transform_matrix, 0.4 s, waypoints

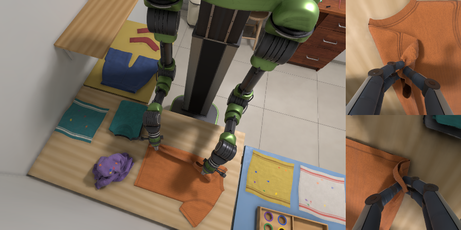R 458 -157 48, 0 0 -100, -90 -43 0, 0, tips 0 -8 146, 12 6 147, -12 4 147. L 509 155 76, 0 0 -100, 91 -42 0, 0, tips 0 6 146, 12 -6 148, -12 -5 147. Base. Camera 685 5 1081, -39 -11 -91, -31 95 1
right matrix: 0.429 -0.903 0.005 0.458 -0.903 -0.429 0.000 -0.157 0.002 -0.004 -1.000 0.048; gripper: 0.000; thumb: 0.000 -0.008 0.146; index: 0.012 0.006 0.147; middle: -0.012 0.004 0.147
left matrix: 0.423 0.906 0.002 0.509 0.906 -0.423 0.000 0.155 0.001 0.002 -1.000 0.076; gripper: 0.000; thumb: 0.000 0.006 0.146; index: 0.012 -0.006 0.148; middle: -0.012 -0.005 0.147
base: 0.000 0.000 0.000

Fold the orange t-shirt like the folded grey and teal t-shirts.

right matrix: 0.429 -0.903 0.003 0.439 -0.903 -0.429 -0.001 -0.165 0.003 -0.003 -1.000 0.056; gripper: 0.001; thumb: 0.000 0.017 0.132; index: 0.012 -0.014 0.138; middle: -0.012 -0.015 0.137
left matrix: 0.424 0.906 0.000 0.473 0.906 -0.424 0.000 0.157 0.000 0.000 -1.000 0.115; thumb: 0.000 -0.019 0.132; index: 0.012 0.014 0.137; middle: -0.012 0.014 0.137
